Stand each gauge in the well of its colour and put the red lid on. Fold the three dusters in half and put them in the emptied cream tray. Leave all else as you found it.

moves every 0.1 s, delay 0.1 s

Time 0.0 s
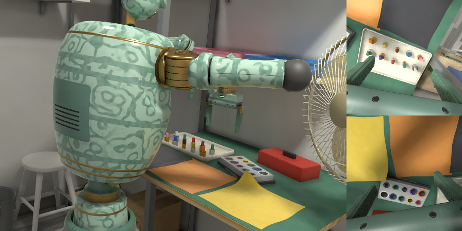C513 R550581567501600500423501564110e585523505 L511569645500600500423499563110e444517670

hold
L496500499
L491501498
L484502498
R499499499 L477502497
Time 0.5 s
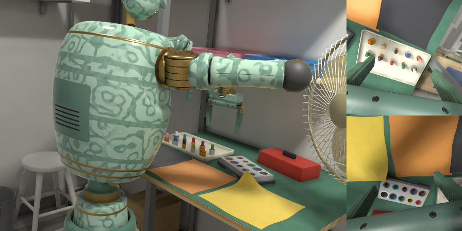C513 R550581568501600500423501564110e585523505 L508570645500600500423499563110e441517672

L470503495
L466504494
L464504494
L463504495
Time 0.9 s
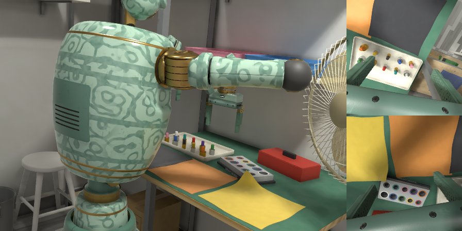C513 R550581567501600500423501564110e585523505 L494571642500600501423500563110e430517675

L462505495
L462505494
L465504494e473507503
L469504495e475507502
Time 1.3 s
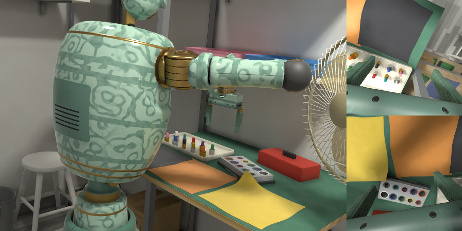C513 R550581567501600500423501564110e585523505 L479573639500600501423500563110e417518676

L476504496e480504501
L482502497e485500500
L489501498
hold
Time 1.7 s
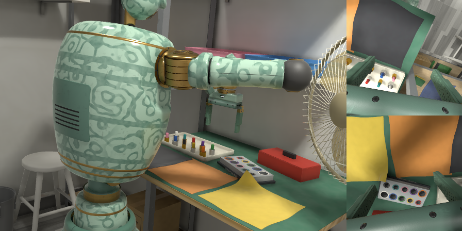C513 R550581567501600500423501564110e585523505 L471574638500600500423500563110e409519676

hold
hold
B501505500
B502517500
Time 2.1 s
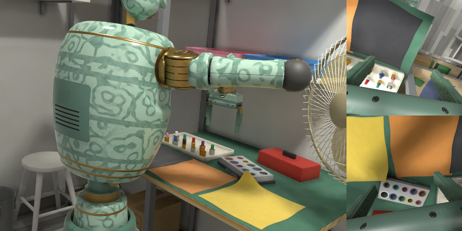C513 R550581568500600500423500564110e584523505 L471574638500600500423499563110e409519676

B504531500
B505537500
B504531500
B502517500
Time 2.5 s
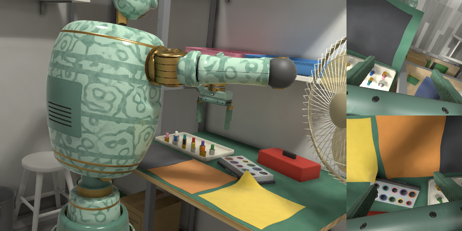C513 R539581579501600499423501564110e575523515 L461575649500600500423500563110e400519686

B501506507
B502504521
B503508538
B503512553
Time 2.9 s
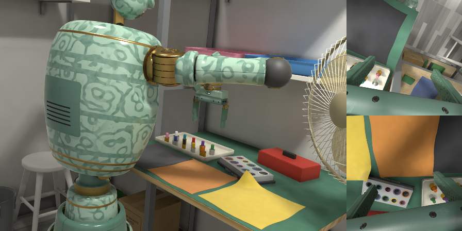C513 R537581586500600500420500559110e575523526 L455574651499600500419499559110e391519686

B504515563
B504516567
B504515565
B504514559
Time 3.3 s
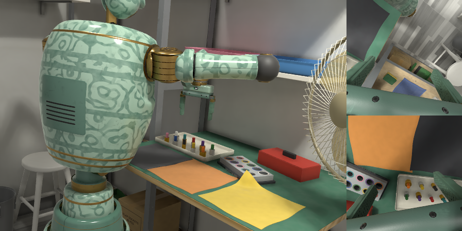C513 R525581610501600500410501543110e574523558 L431574658500600500409500542110e362519680

B503512549
B502508534
B501503516
hold
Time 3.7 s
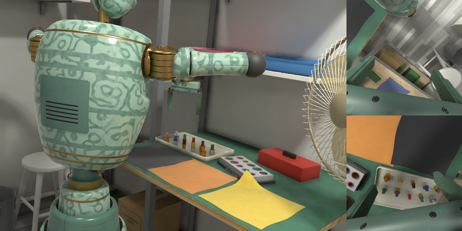C513 R516581622501600500406501533110e571523575 L418574660500600500405500532110e347519674

hold
hold
hold
hold
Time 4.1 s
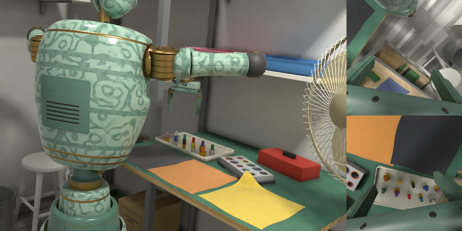C513 R517581621501600500406501533110e571523575 L418574660500600500405500532110e348519674

hold
R504503500500502500460
R508508501500505500460
R513513503500508500460
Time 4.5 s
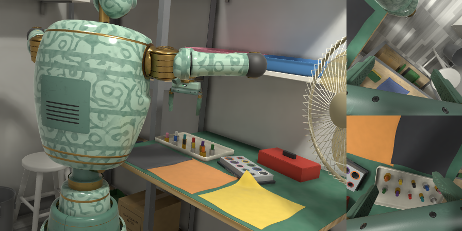C513 R518583622501600500407501536075e572523574 L418574660500600500405500532110e348519674

R517517504500511500461
R521521505500514500500
R523523506501515500500
R524524506501515500500
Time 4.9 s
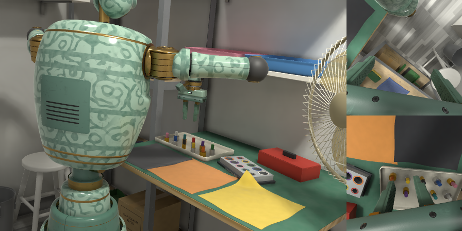C513 R527592624500600500415500553036e572527569 L418574660500600500405500532110e348519674

R525525506500515500500
R525525506500516500500
R523525505501515500500
R518524504501512500500
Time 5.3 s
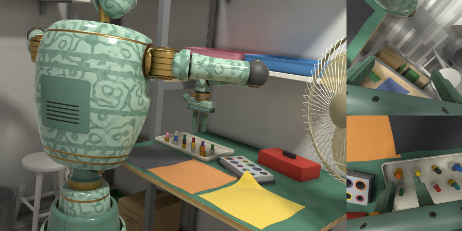C513 R537603627500600500429500571036e572531566 L418574660500600500405500532110e348519674

R512523502500508500500
R505519501
R501514501
R500507500
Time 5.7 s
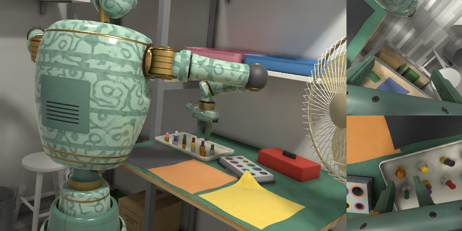C513 R541611628500600500435500576036e572533567 L418574660500600500405500532110e348519674

R499502499501500500500
R499500499
hold
R500501500
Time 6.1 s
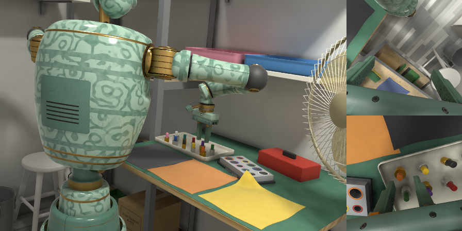C513 R541612627500600500435500576036e572533567 L418574660500600500405500532110e348519674

R501509498
R503517496
R503521495
R503520496
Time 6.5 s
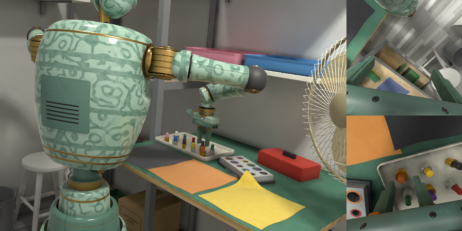C513 R542618626500600500435500576036e572535567 L418574660500600500405500532110e348519674

R502513497
hold
hold
hold
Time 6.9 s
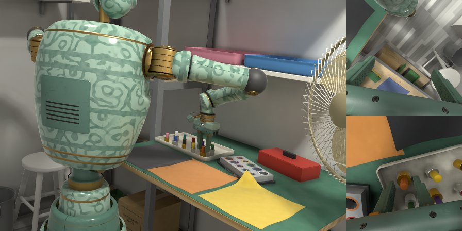C513 R542622625500600500434500576036e572536567 L418574660500600500405500532110e348519674

hold
R500499500499500500464
hold
hold
hold
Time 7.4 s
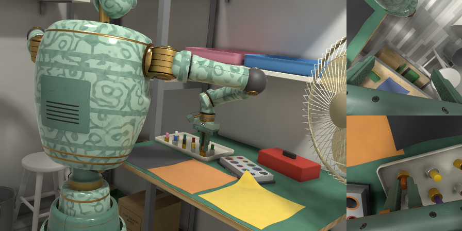C513 R542621626500600499435500576013e572536567 L418574660500600500405500532110e348519674

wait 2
R499494500
R500487499
R501479498501500500500
R503474497501501500500
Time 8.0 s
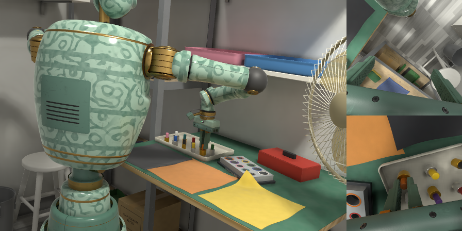C513 R542617625500600500435500576013e572535565 L418574660500600500405500532110e348519674

R510478491500505500500
R519485483500508500500
R526493477500511500500
R530497474500512500500
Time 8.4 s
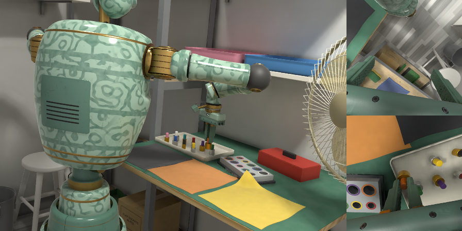C513 R550610619500600500443499582013e572531555 L418574660500600500405500532110e348519674

R531499473500513500500
R531500473500512499500
R528501476500511499500
R523501480500510500500
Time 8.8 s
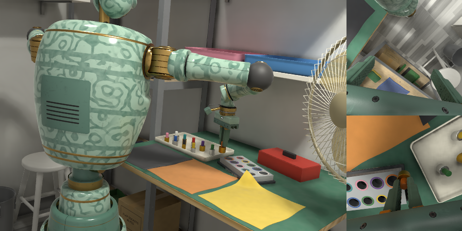C513 R563610609500600501459499591013e569529541 L418574660500600500405500532110e347519674

R514505488
R505509495
R501506499
R500501500
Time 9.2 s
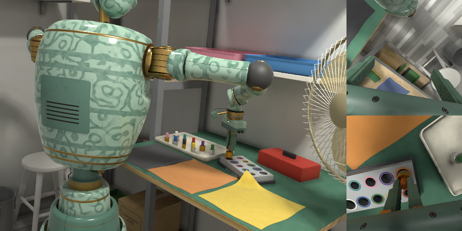C513 R567613605500600500463500593013e568529539 L418574660500600500405500532110e348519674

R499499500500501500500
hold
hold
R501502499
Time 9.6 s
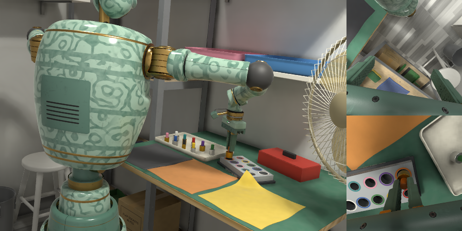C513 R567613605500600500464500593013e569529539 L418574660500600500405500532110e348519674

R501504498
hold
R500500500
hold
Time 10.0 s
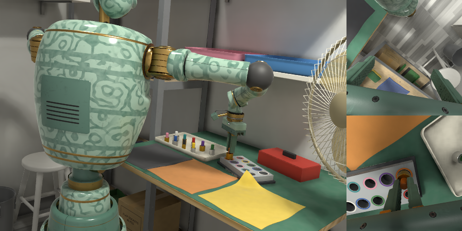C513 R567614605500600500464500593013e569529540 L418574660500600500405500532110e348519674

hold
R500500499
R500502499
R500504500
R499504500
R499504500
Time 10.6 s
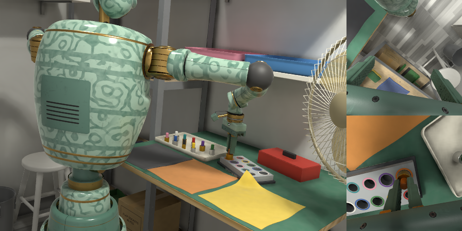C513 R567616605500600500464500593013e569529540 L418574660500600500405500532110e348519674

R500505500
R500505499
R500504499
R500504500
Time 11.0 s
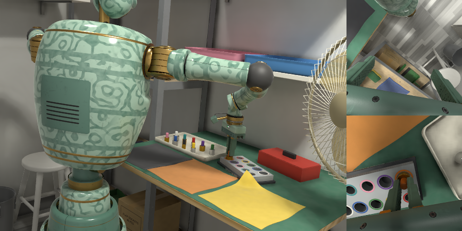C513 R567618605500600500464500593013e569529541 L418574660500600500405500532110e348519674

R500505500
R500505499
R500499500
hold
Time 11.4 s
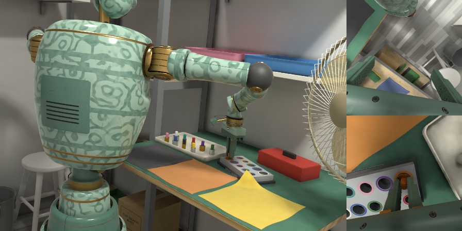C513 R567619605500600500464500593013e569530542 L418574660500600500405500532110e348519674

R500499500
hold
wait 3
R499500499
R499501499500500500518
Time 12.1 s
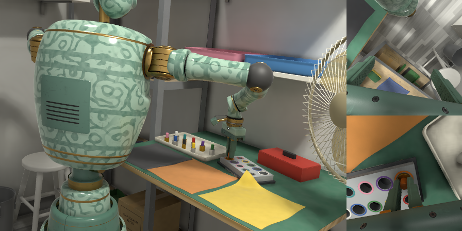C513 R567619605500600500464500593013e569530542 L418574660500600500405500532110e348519674

hold
hold
hold
R500499500
R500493500
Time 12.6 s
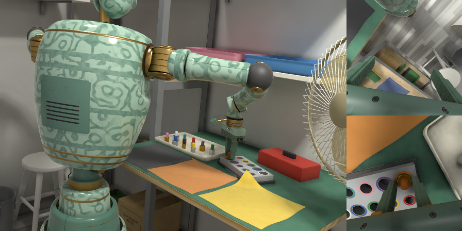C513 R567620605500600500464500593031e569530542 L418574660500600500405500532110e348519674

R500487500
R500484499
R500484499
R499490500
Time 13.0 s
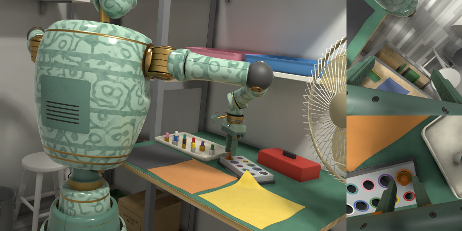C513 R567615605500600500464500593031e568528539 L418574660500600500405500532110e348519674

hold
hold
hold
R500494500
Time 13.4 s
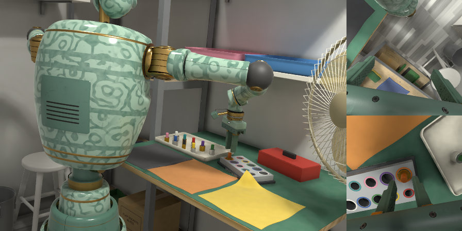C513 R567613605500600500464500593031e568528539 L418574660500600500405500532110e348519674

R499489502500499500500
R494490512500496500500
R489494523500492500500
R486498533500489500500
